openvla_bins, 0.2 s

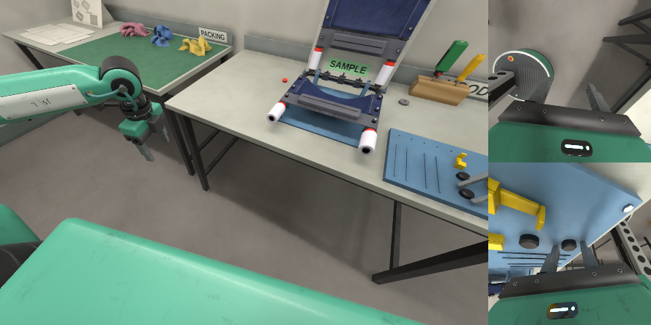R 642 84 524, -58 52 63, 1 78 -63, 42. L -258 -45 551, 0 63 78, 27 -75 61, 72. Base. Head 15 51. Camera 1292, 0 -63 -78

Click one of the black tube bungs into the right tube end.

128 128 129 128 127 127 6 128 128 128 128 128 128 167 128 128 128 128 128
